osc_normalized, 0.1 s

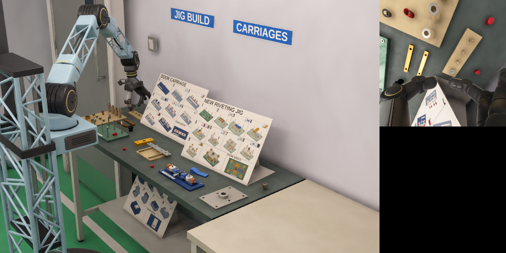R 722 425 80, 5 -10 -99, 95 32 1, 24, tips 0 -25 158, 30 125 157, 0 23 161, -30 122 159. Base. Camera -753 -1840 1011, 59 72 -36, 77 -64 0

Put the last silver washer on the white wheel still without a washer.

[0.051, -0.005, -0.063, 0.005, 0.008, 0.000, 0.68, 0.000, 0.000, 0.000, 0.000, 0.000, 0.000, 0.000, 0.000, 0.000, 0.000, 0.000, 0.000, 0.000, 0.000, 0.000]
